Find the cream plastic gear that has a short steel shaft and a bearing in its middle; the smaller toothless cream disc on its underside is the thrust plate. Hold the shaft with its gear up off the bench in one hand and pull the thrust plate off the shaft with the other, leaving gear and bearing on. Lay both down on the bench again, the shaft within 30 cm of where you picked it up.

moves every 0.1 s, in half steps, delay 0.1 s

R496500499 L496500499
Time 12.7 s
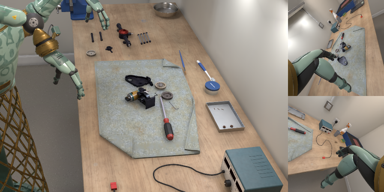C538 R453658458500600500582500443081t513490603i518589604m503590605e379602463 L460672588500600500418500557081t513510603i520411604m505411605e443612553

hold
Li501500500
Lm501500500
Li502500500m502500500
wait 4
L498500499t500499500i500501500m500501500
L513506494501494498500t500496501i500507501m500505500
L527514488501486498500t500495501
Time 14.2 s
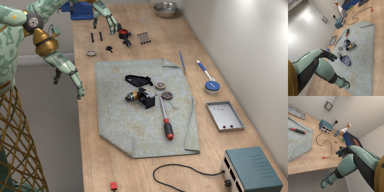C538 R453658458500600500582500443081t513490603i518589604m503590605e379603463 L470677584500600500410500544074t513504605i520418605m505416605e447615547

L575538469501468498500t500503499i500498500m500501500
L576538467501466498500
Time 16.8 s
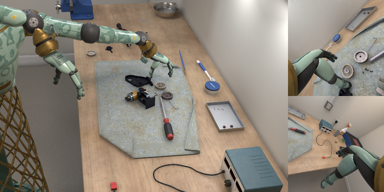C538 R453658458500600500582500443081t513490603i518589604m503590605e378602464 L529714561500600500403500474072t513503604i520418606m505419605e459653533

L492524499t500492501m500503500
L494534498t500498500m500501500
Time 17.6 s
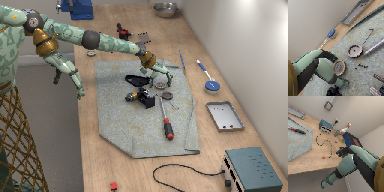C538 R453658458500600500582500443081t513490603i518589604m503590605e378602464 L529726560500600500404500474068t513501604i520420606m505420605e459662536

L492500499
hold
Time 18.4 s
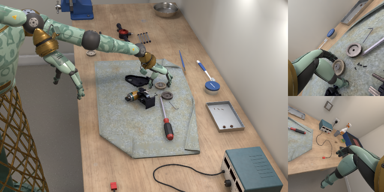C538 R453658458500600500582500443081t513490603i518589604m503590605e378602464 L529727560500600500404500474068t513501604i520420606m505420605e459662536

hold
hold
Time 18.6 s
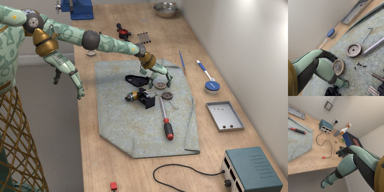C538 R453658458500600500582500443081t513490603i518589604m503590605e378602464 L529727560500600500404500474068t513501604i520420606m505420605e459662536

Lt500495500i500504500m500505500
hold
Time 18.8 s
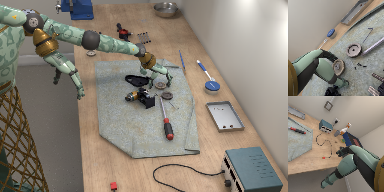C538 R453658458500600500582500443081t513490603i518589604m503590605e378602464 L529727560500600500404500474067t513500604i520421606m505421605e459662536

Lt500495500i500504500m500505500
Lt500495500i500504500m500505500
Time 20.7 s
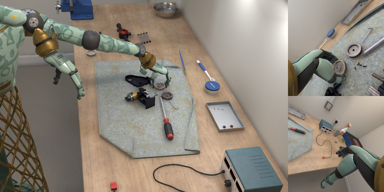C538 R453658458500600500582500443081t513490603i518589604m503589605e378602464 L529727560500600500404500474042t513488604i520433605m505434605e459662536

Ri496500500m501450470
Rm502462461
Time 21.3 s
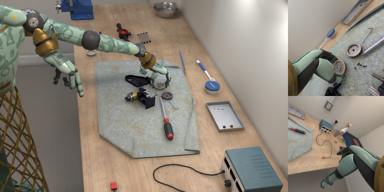C538 R453658458500600500582500443061t513490603i513589604m505537566e378602464 L529727560500600500404500474042t513488604i520433605m505434605e459662536

R498500499503502499500t500507501i500493501 L490488499
R500502500508502501500t500510499i499489497 L484472497
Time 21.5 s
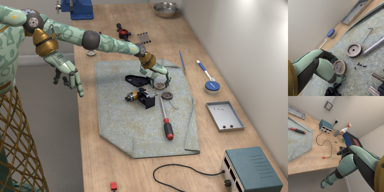C538 R453658458500600501582500443059t513491604i513587604m505536563e378602464 L529726560500600500403500474042t513488604i520433605m505434605e459661535

R503504499516504501500t500512495i500488494 L477452495498500499500
R506504500525508502500t500512488i500487486 L470432488496502499500
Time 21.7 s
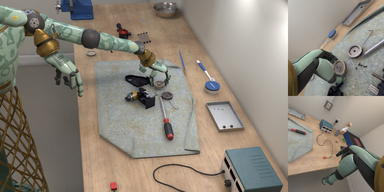C538 R454659458499600507581504442045t513499603i513577602m505536562e379603461 L527721560500600499404500474042t513488604i520433605m505434605e459656532

R508506501529510501500t500511488i500490489 L466428476490508497500
R511506499531510502500t500511491i500490493 L462438461480514496500
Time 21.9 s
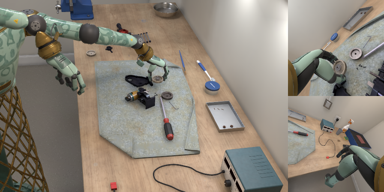C538 R456659458499598518579512440033t513507595i513569593m505536562e381605458 L524713557502600496403501476042t513488604i520433605m505434605e458648528

R510506501533510502500t500504499i500499500 L460452449472518495500e490452486
R511508504534510500500t501514497i502487496m500500498 L461460444470520495500e490462491
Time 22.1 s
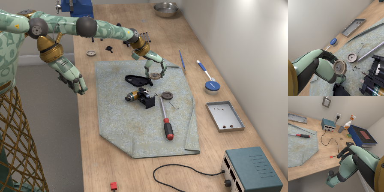C538 R457660459499595530576520439026t513512592i513566592m505536562e383607454 L520707551503599486402501483042t513488604i520433605m505434605e456642526

R512508502534512500500t500504499i500497500m500501500 L463464444470520495500e489466494
R512508502534512500500t501513495i502488495m500500499 L463466444470520495500
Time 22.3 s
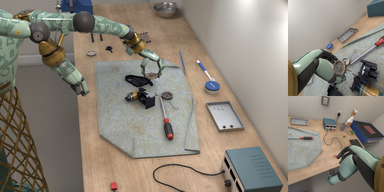C538 R459661459500591542573528438017t514518591i514559590m505537561e384610451 L517703545504597475401502490042t513488604i520433605m505434605e454637525

R512508502533510502500t500498499i499504501m500500501 L464464442468522494500
R510508501533510502500t500497500 L464464442468522494500
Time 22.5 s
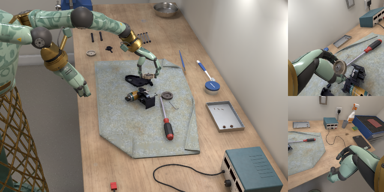C538 R461661460501585553571537440012t514522589i515557589m505537562e386613448 L513699538504593464400503498042t513488604i520433605m505434605e453633525

R510510503534510500500i499506502 L464466442470520495500
R510510503534512500500 L464466442470520495500
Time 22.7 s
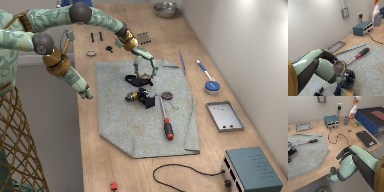C538 R462662461502579561569543442018t514518590i514562591m505537562e387614447 L511696534503590456400505503042t513488604i520433605m505434605e452631525

R510510503533512502500 L466464443468522494500
R510508503533510502500 L466464443468522494500
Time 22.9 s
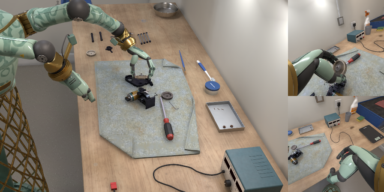C538 R465663461505569573565553445020t513517590i514563591m505537562e389619443 L506692525501583444401509512042t513488604i520433605m505434605e451627526

R511510504534510500500 L466466443470520495500
R510510503534510500500 L468466443470520495500e498496499
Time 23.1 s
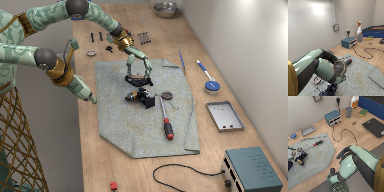C538 R467663462508559581563560450021t513516590i514563591m505537562e391623441 L503688519498576435403513518042t513488604i520433605m505434605e450625527

R510510503533512502500 L466466443468520494500t503480496m500510498
R510510503533512502500 L466466443470520495500
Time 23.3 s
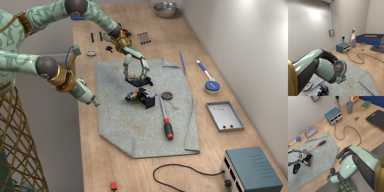C538 R468664462511548587560566456021t513516590i514563591m505537562e392626439 L499684512495568427404518523042t513488604i520433605m505434605e449624526

R509510505533510502500 L466466443470520495500
R506510506534510500500 L466468443471522493500
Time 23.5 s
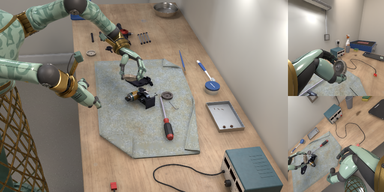C538 R470665463514537592558572462021t513516590i514563591m505537562e393630438 L496680505490559420407523528042t514488604i520433605m505434605e448623526

R506512506534512500500 L468466443469522492500
R508510507533512502500 L468466443468520494500
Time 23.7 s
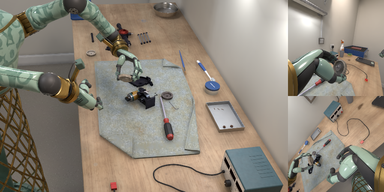C538 R472666464518525595556577470021t513516590i514563591m505537562e393633436 L492676499485550415410529533042t514488604i520433605m505434605e448623527

R508510507533510502500 L466466443470520495500
R508510507533510502500 L466468443473520493500t500480496
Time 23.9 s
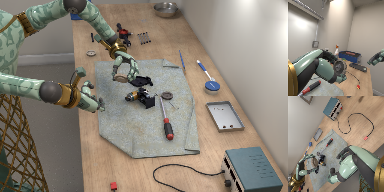C538 R473666464521516597555580475021t513516590i514563591m505537562e394635436 L490673494481543412412533535042t514488604i520433605m505434605e448623527

R508510507533512502500 L471470447475518494500
R506510506533512502500 L475474454477516495500
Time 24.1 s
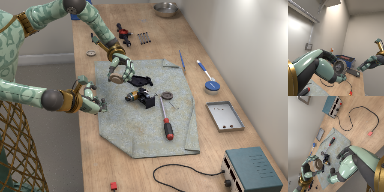C538 R476667465526501597553584485021t513516590i514563591m505537562e395641435 L486668486474532409417540538042t514488604i520433605m505434605e448623526

R504510508531510502500 L477480465480512496500
R504508508525508500500 L483486476486508498500
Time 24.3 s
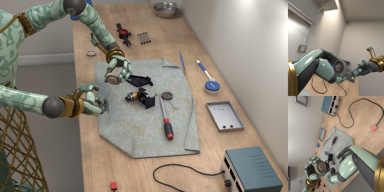C538 R477668465529489595552585494021t513516590i514563591m505537562e396645435 L484666482470526408419545539042t513488604i520433605m505434605e448624525

R502506507519506500500 L488490486492506499500e502512488
R498504506515504500500
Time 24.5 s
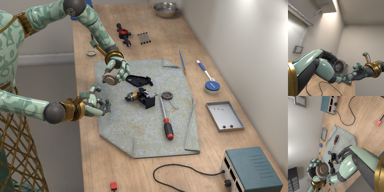C538 R479668466532482593552586499021t513516590i514563591m505537562e396648435 L483665480468522408420546539042t513488604i520433605m505434605e448624524

R494502504510504501500
hold
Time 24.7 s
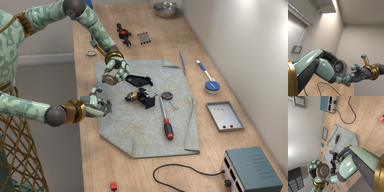C538 R479669466533478592551586502021t513516590i514563591m505537562e396649435 L483665480468522408420546539042t513488604i520433605m505434605e448624524

hold
L496498499
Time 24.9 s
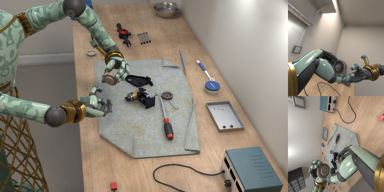C538 R479669466533478592551586502021t513516590i514563591m505537562e396649435 L483665480468522408420546539042t513488604i520433605m505434605e448624524

hold
R493498508
R493494521498500499500
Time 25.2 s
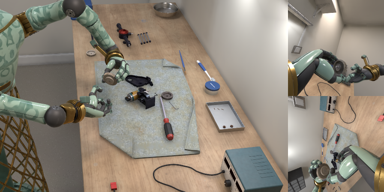C538 R479668467533478592551586502021t513516590i514563591m505537562e396649435 L483664480468522408420546539042t513488604i520433605m505434605e448624524

R493490534497500501500
R495488541496502501500
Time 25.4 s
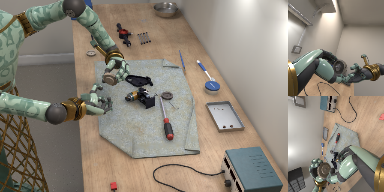C538 R479668470533479592551586501021t513516590i514563591m505537562e396647435 L483665480468522408420546539042t513488604i520433605m505434605e448624524

R497488541496502501500
R499490535
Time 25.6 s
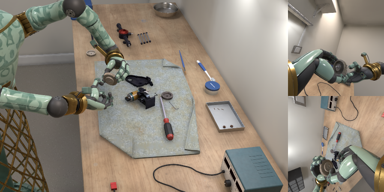C538 R480667474534480592551586500021t513516590i514563591m505537562e396646435 L483664480468522408420546539042t513488604i520433605m505434605e448624524

R500494527
R498496518
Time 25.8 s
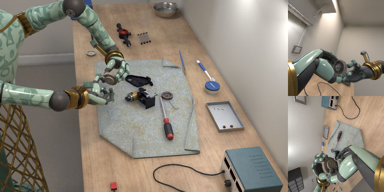C538 R481666478534481592550586499021t513516590i514563591m505537562e397644437 L483664480468522408420546539042t513488604i520433605m505434605e448624524

R496496511
hold
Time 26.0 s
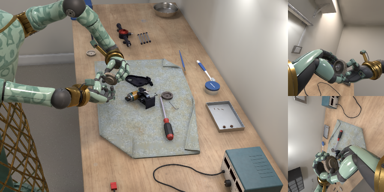C538 R481665479534481592550586499021t513516590i514563591m505537562e397644438 L483665480468522408420546539042t513488604i520433605m505434605e448624524

hold
hold
hold
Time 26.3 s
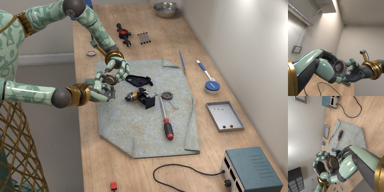C538 R481665479534481592550586499021t513516590i514563591m505537562e397643438 L483664480468522408420546539042t513488604i520433605m505434605e448624524

L496500501
R489500503 L498502499
R487500502
